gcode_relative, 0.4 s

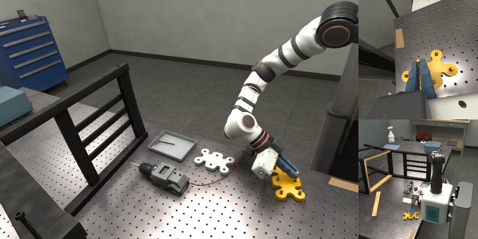R 289 -189 55, 0 79 -62, 100 0 0, 6. Camera 876 -182 627, -68 -47 -56, -51 86 -10

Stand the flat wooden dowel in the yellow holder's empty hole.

G91 G1 X0.4 Y4.0 Z-6.6 A-10.3 B-0.2 C0.0 S0.0
